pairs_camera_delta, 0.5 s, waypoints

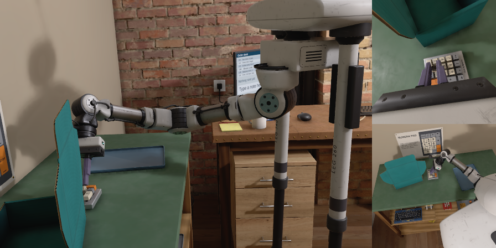R -288 158 1002, 4 93 -36, -100 6 5, 13. Base. Camera 475, -5 -96 -27

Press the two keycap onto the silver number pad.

position x=-1 y=+8 z=+1 rotation rx=+0.0 ry=+0.3 rz=+0.2 grip=-13 | base forward=-1 left=+0 turn_left=+0.0
